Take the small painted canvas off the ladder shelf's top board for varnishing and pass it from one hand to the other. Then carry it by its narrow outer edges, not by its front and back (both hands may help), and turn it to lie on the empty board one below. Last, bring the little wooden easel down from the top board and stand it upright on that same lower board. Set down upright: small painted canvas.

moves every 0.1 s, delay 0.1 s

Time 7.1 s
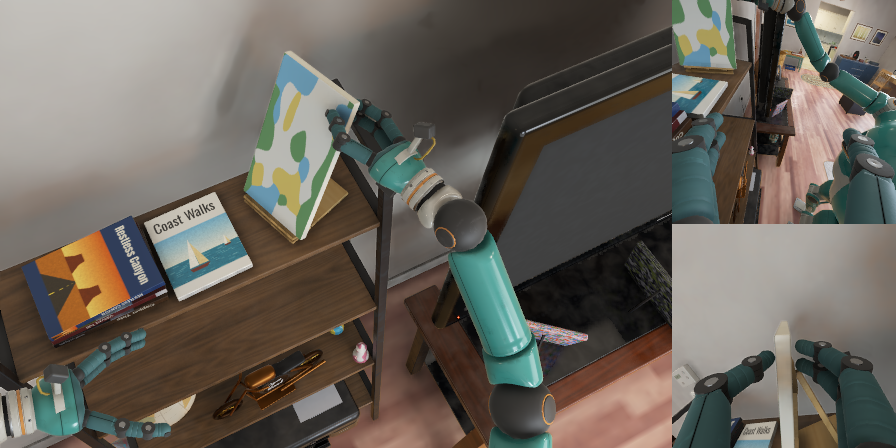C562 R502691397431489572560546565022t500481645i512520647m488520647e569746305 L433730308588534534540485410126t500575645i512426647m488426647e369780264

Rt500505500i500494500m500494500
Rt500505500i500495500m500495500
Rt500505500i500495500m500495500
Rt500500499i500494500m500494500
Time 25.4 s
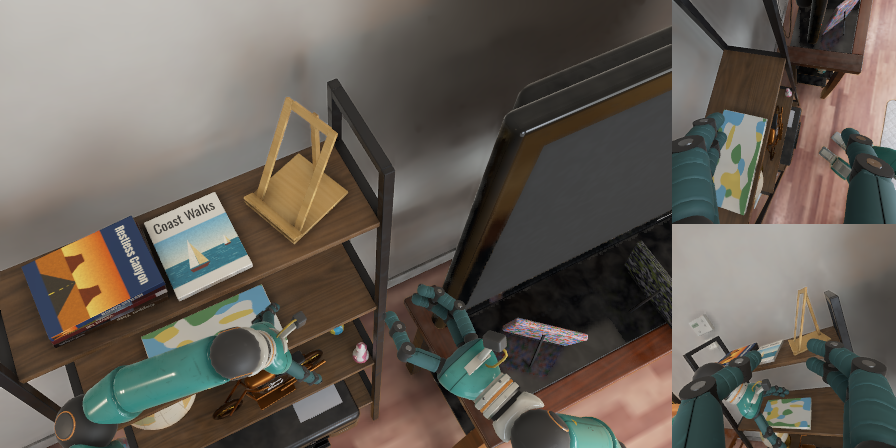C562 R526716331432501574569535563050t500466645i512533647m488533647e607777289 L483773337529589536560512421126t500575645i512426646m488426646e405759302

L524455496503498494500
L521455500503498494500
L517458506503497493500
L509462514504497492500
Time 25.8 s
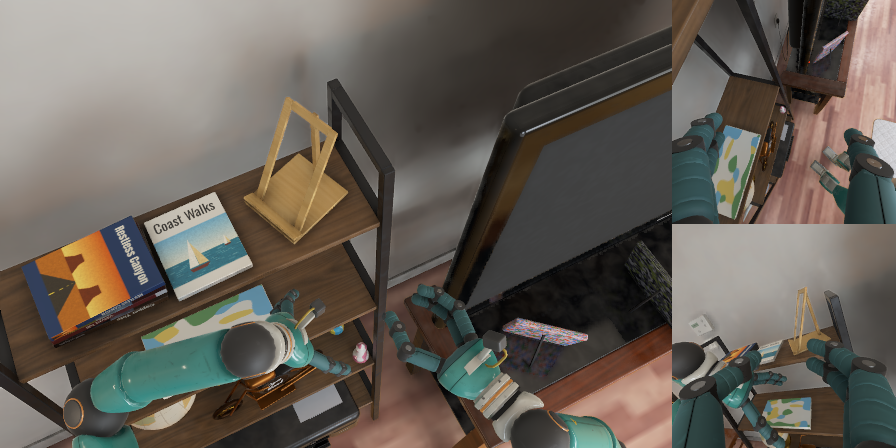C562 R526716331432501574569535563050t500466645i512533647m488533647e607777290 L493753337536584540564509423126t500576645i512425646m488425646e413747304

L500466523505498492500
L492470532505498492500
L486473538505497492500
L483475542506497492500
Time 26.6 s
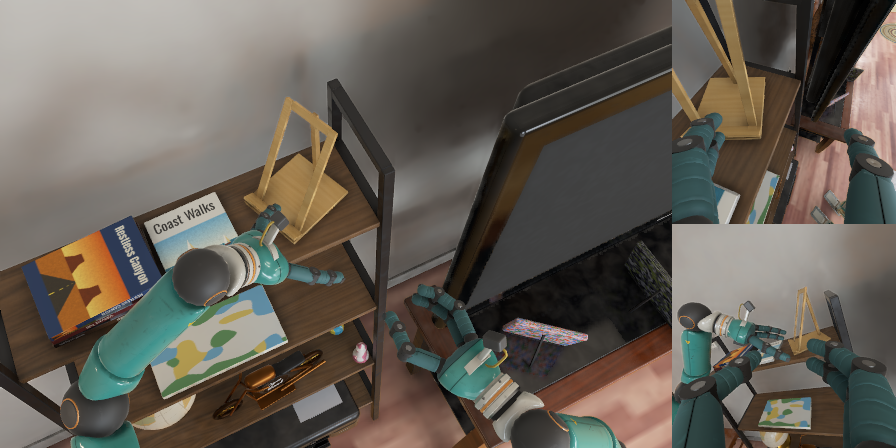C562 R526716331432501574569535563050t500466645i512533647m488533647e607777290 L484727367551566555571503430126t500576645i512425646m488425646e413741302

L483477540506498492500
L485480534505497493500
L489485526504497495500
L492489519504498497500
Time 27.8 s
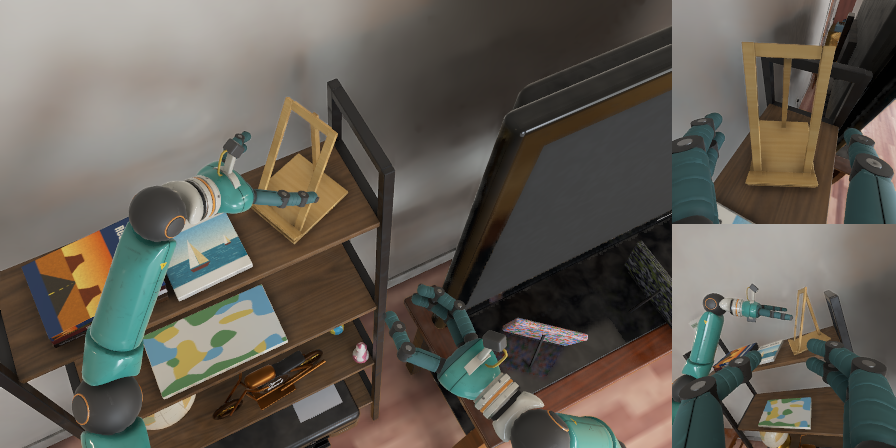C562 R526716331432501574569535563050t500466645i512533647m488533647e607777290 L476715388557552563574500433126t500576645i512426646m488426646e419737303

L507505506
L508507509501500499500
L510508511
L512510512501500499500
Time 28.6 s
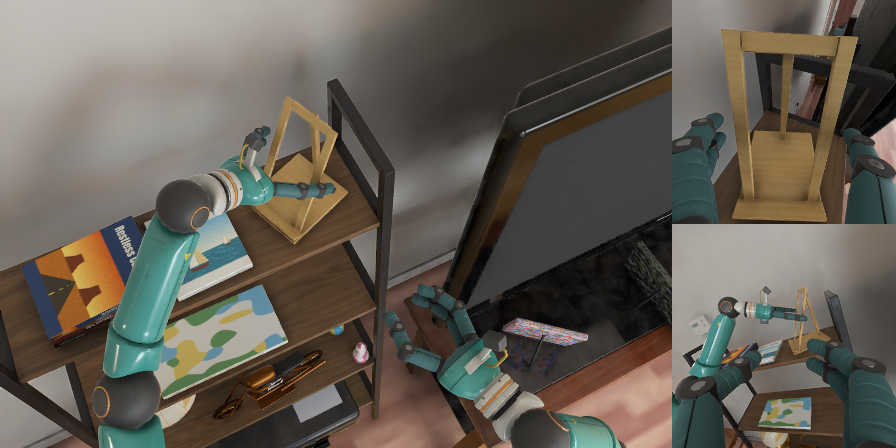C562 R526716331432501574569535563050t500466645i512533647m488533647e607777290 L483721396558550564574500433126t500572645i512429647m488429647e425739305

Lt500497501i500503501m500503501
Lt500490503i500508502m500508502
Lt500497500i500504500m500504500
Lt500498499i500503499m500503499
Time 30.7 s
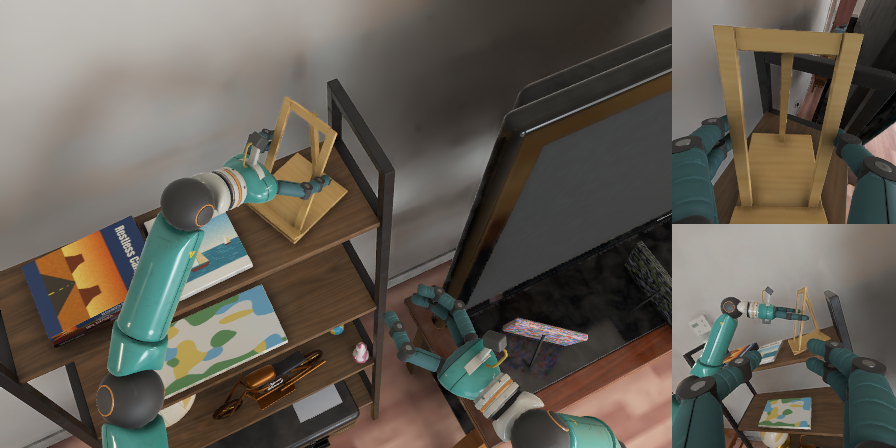C562 R526716331432501574569535563050t500466645i512533647m488533647e607777290 L484721397558550564574500433099t500558646i512443647m488442647e426738305

L503490491
L505488482501502499500
L508489473502504498500
L511493464502506498500e482514500
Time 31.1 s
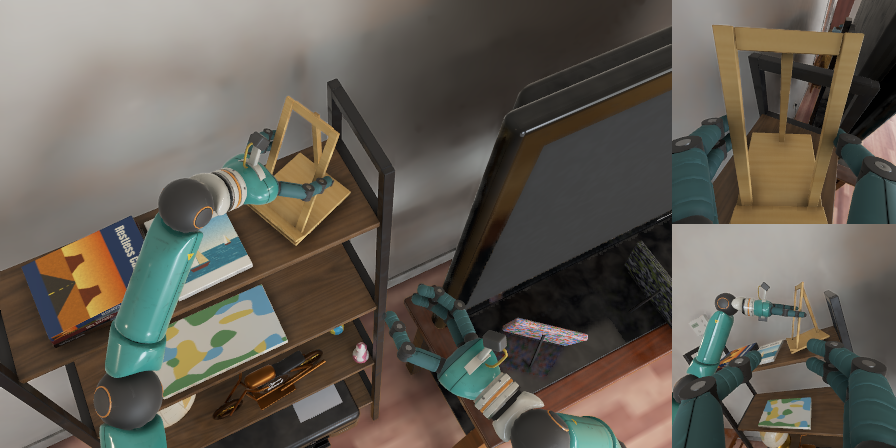C562 R526716331432501574569535563050t500466645i512533647m488533647e607777290 L486716390560549563572500431099t500558646i512443647m488442647e422738304

L514496457502507498500
L515498453502507497500
L516499450502508497500
L515500450502508498500
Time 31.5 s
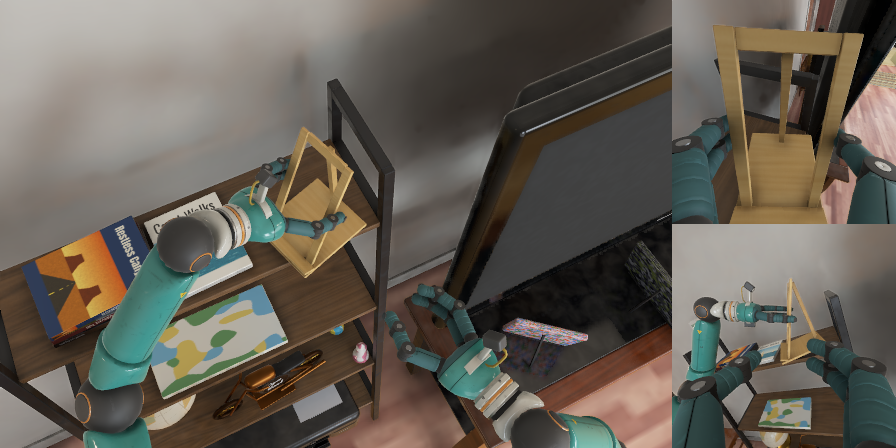C562 R526716331432501574569535563050t500466645i512533647m488533647e607777290 L492715371568544559565500424099t500558646i512443647m488443647e414745304

L515502453502507498500
L514510460502507497500
L511519469502506497500
L509530480
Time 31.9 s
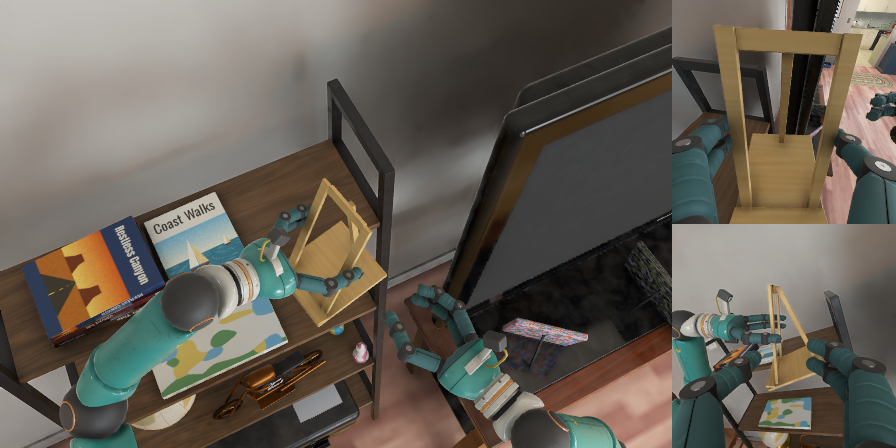C562 R526716331432501574569535563050t500466645i512533647m488533647e607777290 L498717352575539553558501418099t500558646i512443647m488443647e408752302

L507538489501502499500e491532499
L505546496501501498500
L504552501
L504553503501500499500
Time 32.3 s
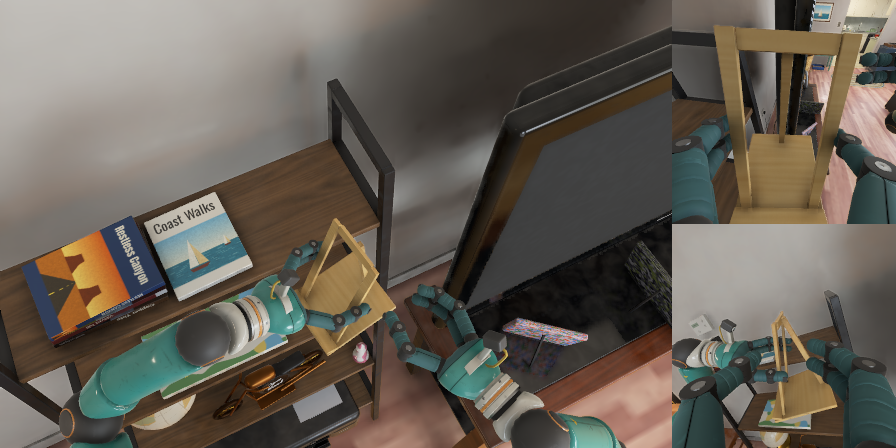C562 R526716331432501574569535563050t500466645i512533647m488533647e607777290 L501735348577536553556501417099t500558646i512443647m488443647e403767301

L504554503501500498500
L504554502
L504553502501500499500
L504553503501499499500
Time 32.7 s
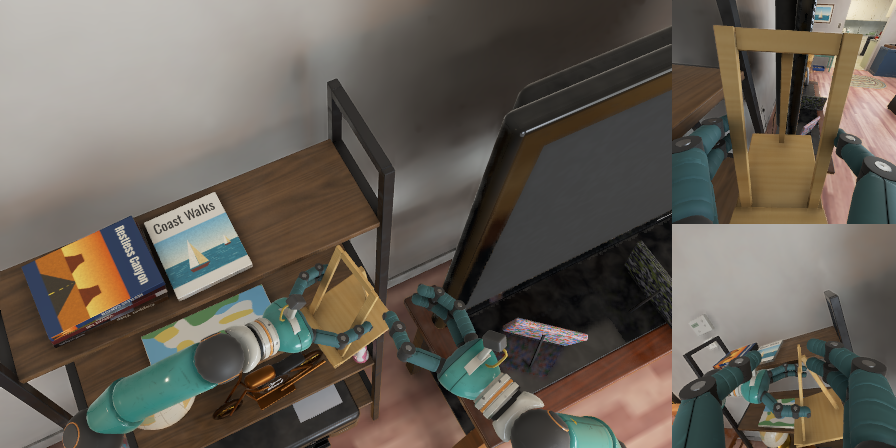C562 R526716331432501574569535563050t500466645i512533647m488533647e607777290 L503759349577534553556501417099t500558646i512443647m488443647e400784296

L503553503501499498500
L502550505
L501547509
L498539517499499501500
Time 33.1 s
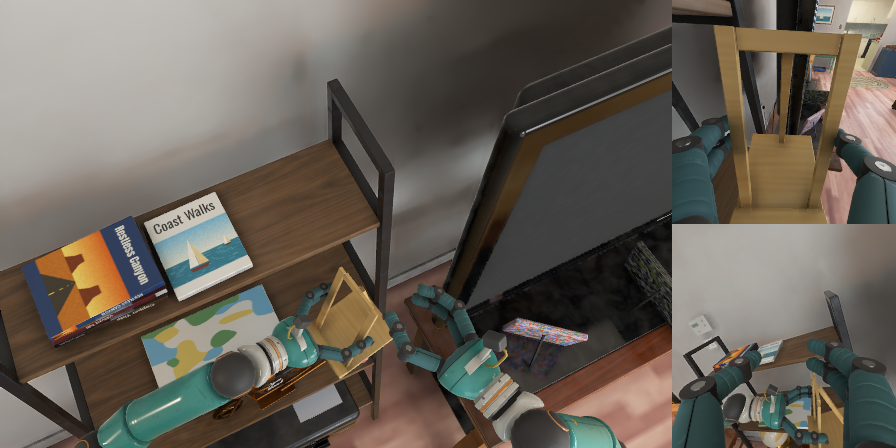C562 R526716331432501574569535563050t500466645i512533647m488533647e607777290 L504782352577532555557501418099t500558646i512443647m488443647e399798290

L494532525497498503500
L489521535496498505500
L486513541496498506500
L484509545495498507500e511484514
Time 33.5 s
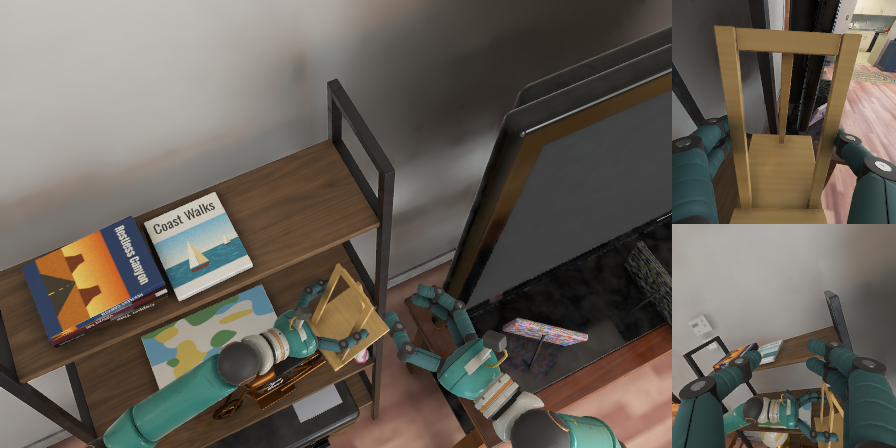C562 R526716331432501574569535563050t500466645i512533647m488533647e607777290 L502794362575537555559500419099t500558646i512443647m488443647e400798290

L485509545495498506500e515485515
L487510539496498505500
L489513531497499504500
L491514522498499503500
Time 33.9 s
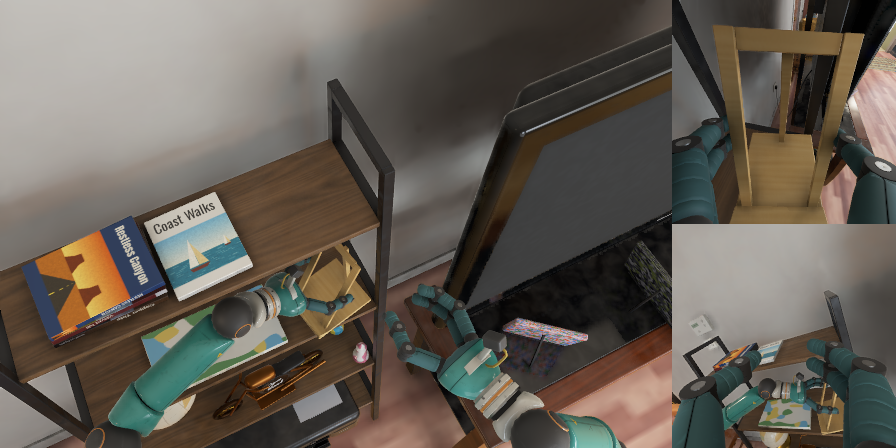C562 R526716331432501574569535563050t500466645i512533647m488533647e607777290 L494799382570548553561499421099t500559646i512443647m488443647e407791297

L494513514
L497510507
L498507503
hold
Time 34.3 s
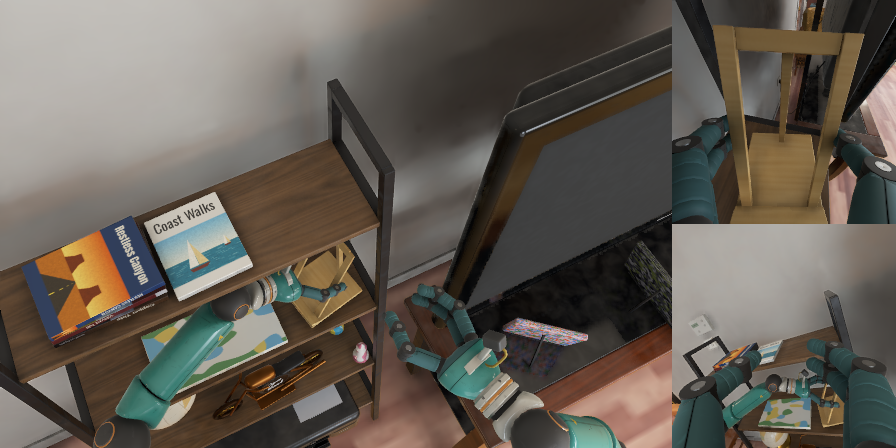C562 R526716331432501574569535563050t500466645i512533647m488533647e607777290 L492805388569550553561500421099t500559646i512443647m488443647e409792298

L500500500
hold
hold
L500500500
L500501500500500501500
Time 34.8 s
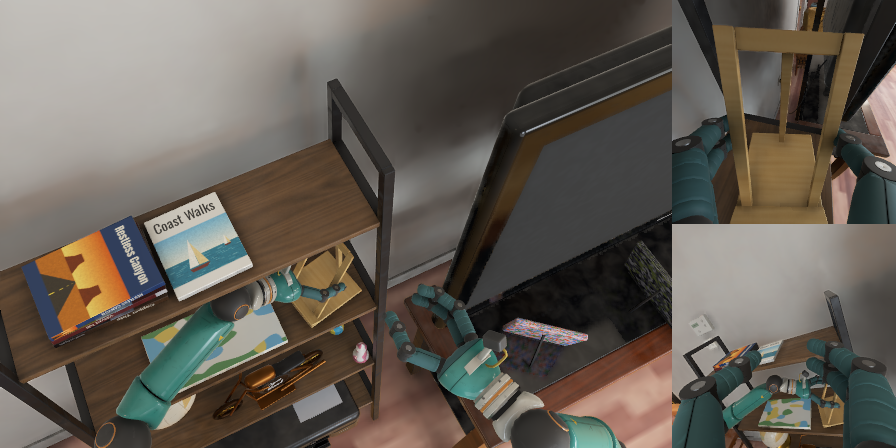C562 R526716331432501574569535563050t500466645i512533647m488533647e607777290 L492805388569550553561500421099t500559646i512443647m488443647e409792298

L501503501
L501503501499500501500
L500503500
L500503500
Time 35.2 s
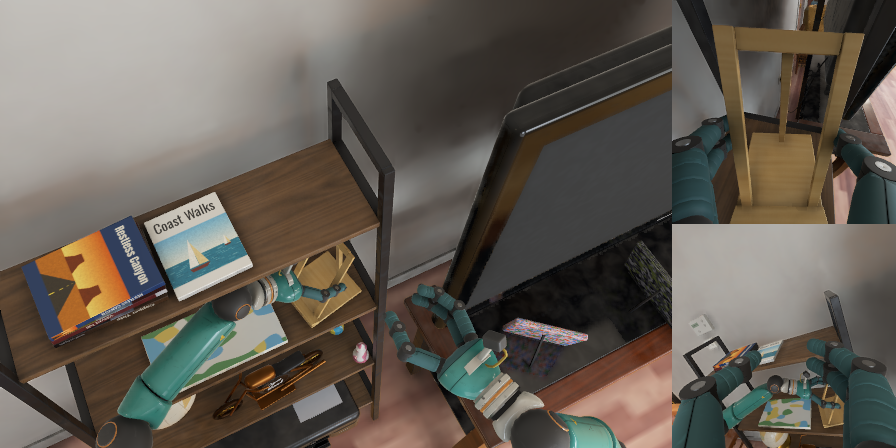C562 R526716331432501574569535563050t500466645i512533647m488533647e607777290 L492807388568551553561500421099t500559646i512443647m488443647e409792298

L500505500
L500505500
L500506499
L500499500
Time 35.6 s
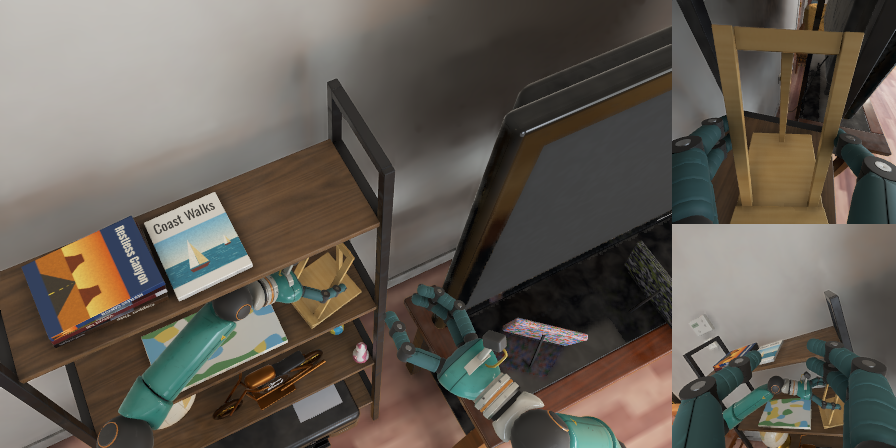C562 R526716331432501574569535563050t500466645i512533647m488533647e607777289 L492808388568551553561500421099t500558646i512443647m488443647e409793298

L500499500
hold
hold
hold
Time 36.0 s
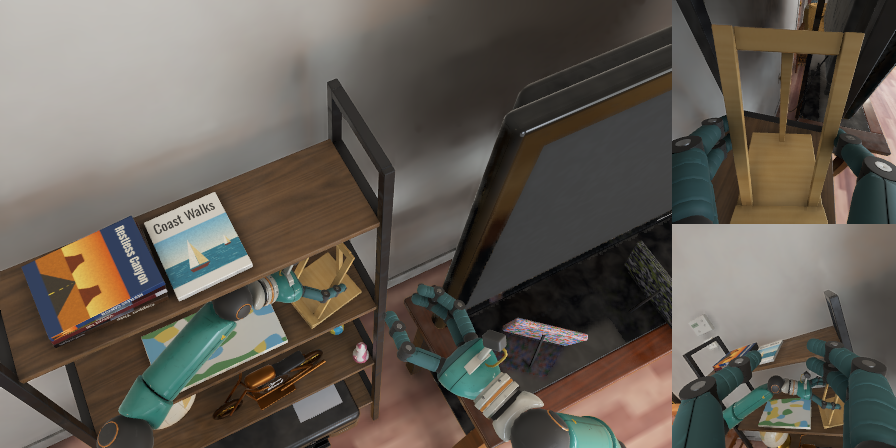C562 R526716331432501574569535563050t500466645i512533647m488533647e607777290 L492808388568551553561500421099t500558646i512443647m488443647e409792298

hold
L500500500t500486501i500511501m500511501
Lt500498500i500502500m500502500
Lt500501500i500499500m500499500
Lt500502500i500498500m500498500
Lt500503500i500497500m500497500
Lt500506500i500494500m500494500
Lt500509501i500487500m500488500
Lt500509500i500490500
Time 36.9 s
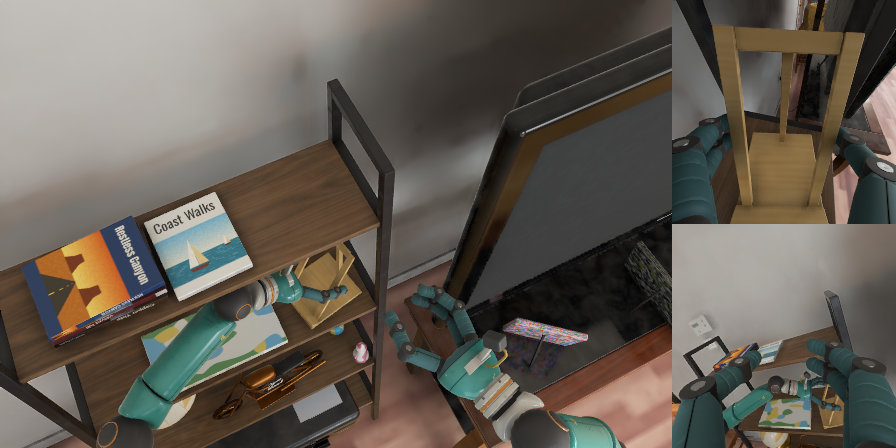C562 R526716331432501574569535563050t500466645i512533647m488533647e607777290 L492808388568551553561500421109t500564646i512438647m488438647e409792298

Li500494500
Li500499500
Lt500501500
hold
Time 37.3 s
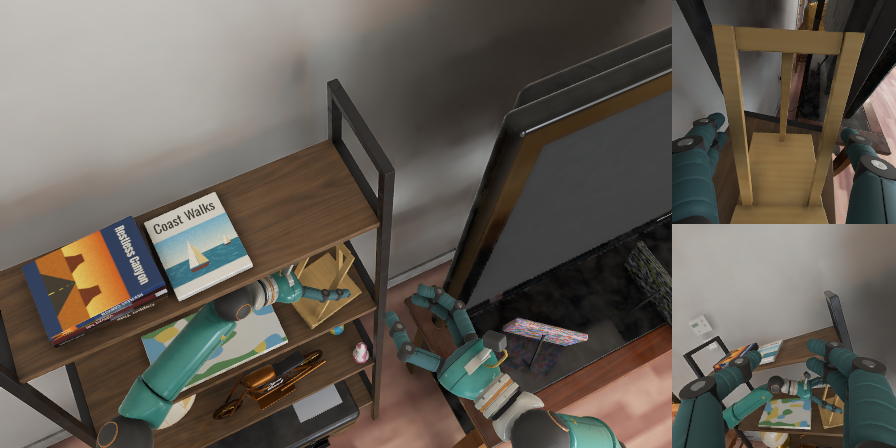C562 R526716331432501574569535563050t500466645i512533647m488533647e607777290 L492808388568551553561500421126t500573646i512428647m488428647e409792298

hold
hold
L498499498
L496497496
L493495494
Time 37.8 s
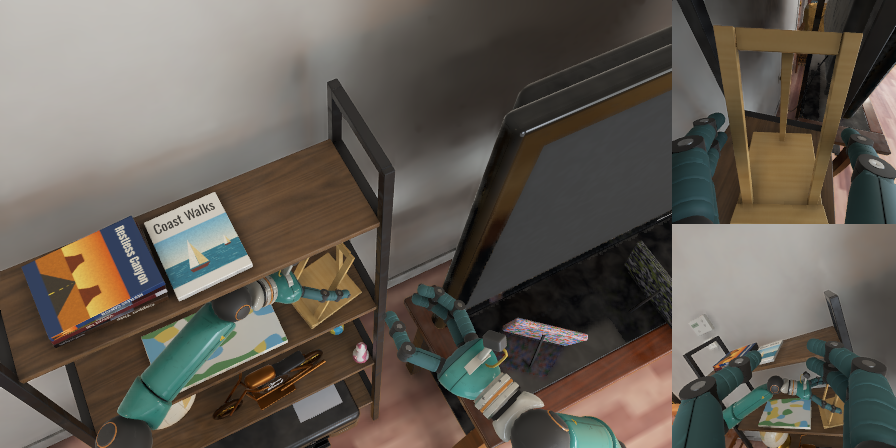C562 R526716331432501574569535563050t500466645i512533647m488533647e607777290 L492807388568551553561500421126t500574646i512428647m488428647e409792298

L490492491
L491491485
L494491479
L501493473
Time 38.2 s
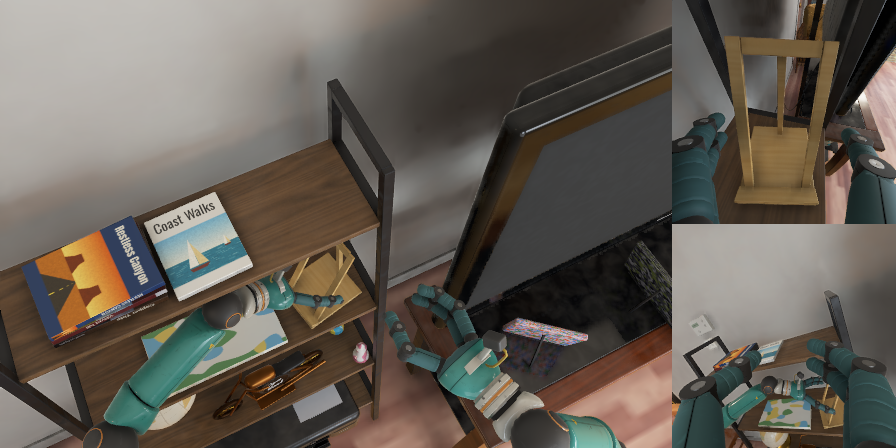C562 R526716331432501574569535563050t500466645i512533647m488533647e607777290 L488804383568551553562500421126t500573646i512428647m488428647e404791295

L507495468
L514498463
L520499460500501500500
L522500459
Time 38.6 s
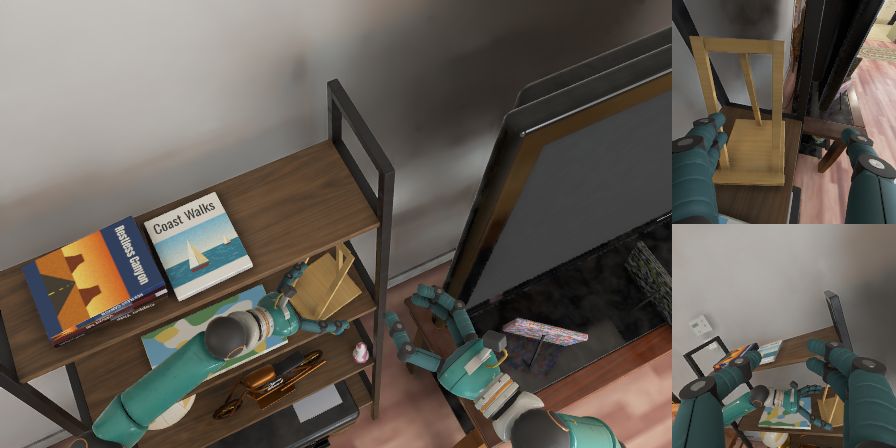C562 R526716331432501574569535563050t500466645i512533647m488533647e607777290 L494802365568551553561500421126t500573646i512428647m488428647e397793291

L522499459499501500500
L521500460
L521500462
L518500467500501499500
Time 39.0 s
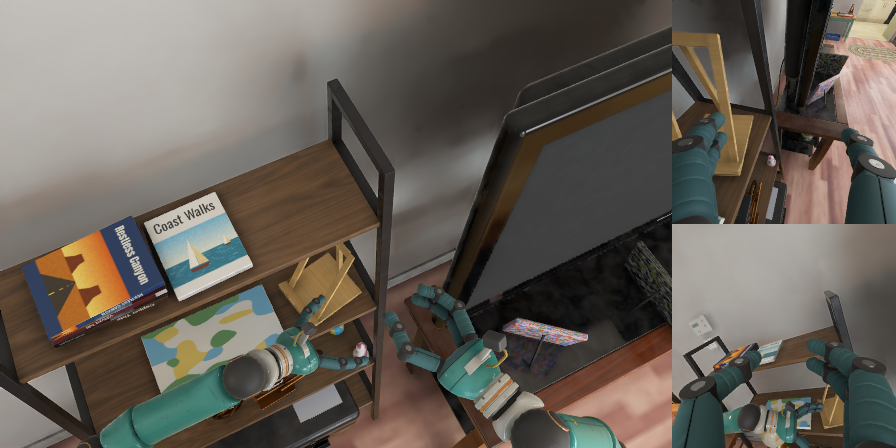C562 R526716331432501574569535563050t500466645i512533647m488533647e607777290 L503802348568551552561500421126t500573646i512428647m488428647e399797290

L514500474
L510500482
L506500489
L503500495
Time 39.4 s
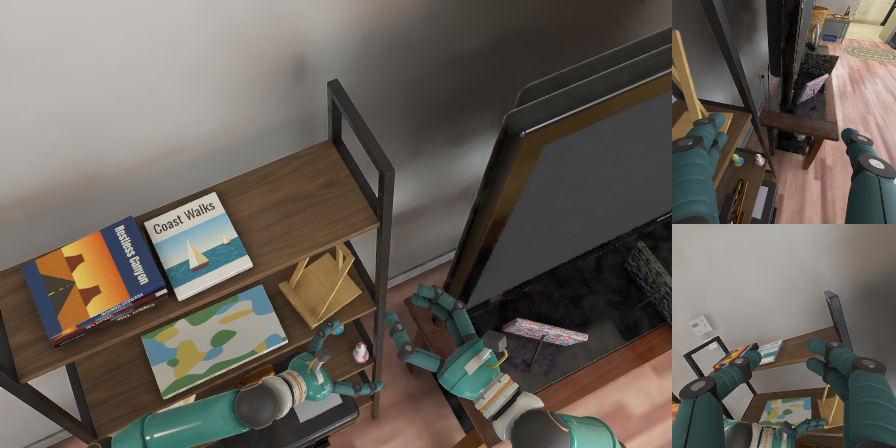C562 R526716331432501574569535563050t500466645i512533647m488533647e607777290 L508802339569551552561499420126t500573646i512428647m488428647e401800290

hold
hold
hold
hold
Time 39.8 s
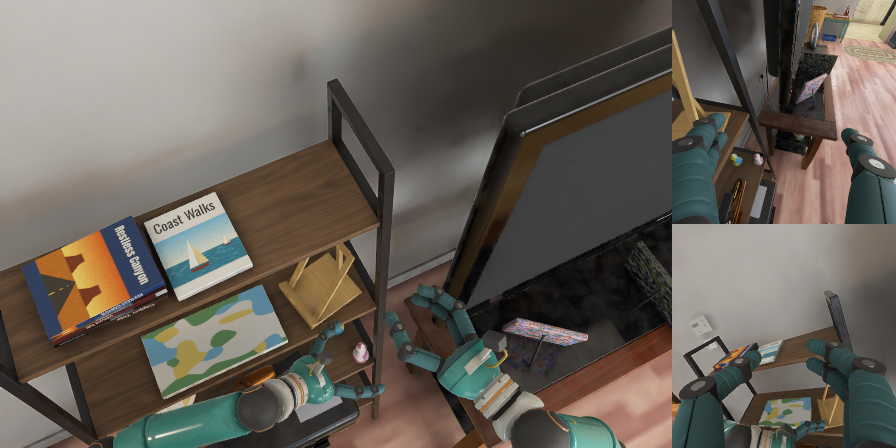C562 R526716331432501574569535563050t500466645i512533647m488533647e607777290 L508802339569551552560499420126t500573646i512428647m488428647e401800290

hold
hold
hold
hold
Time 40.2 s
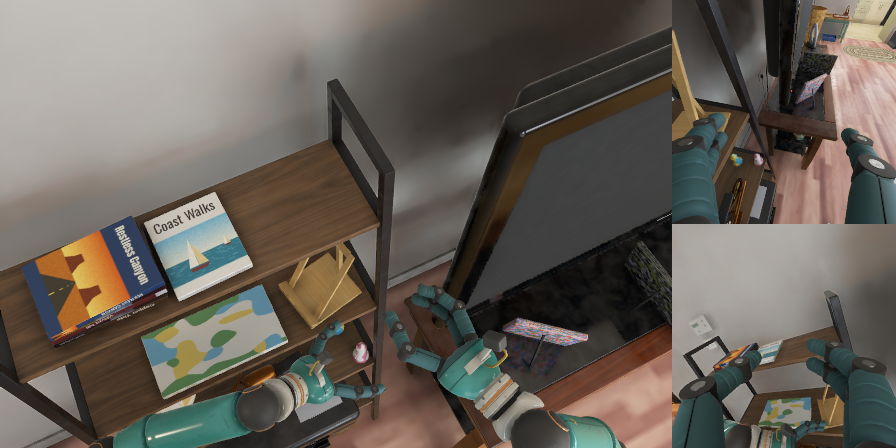C562 R526716331432501574569535563050t500466645i512533647m488533647e607777290 L508802339569551552560499420126t500573646i512428647m488428647e401800290

done
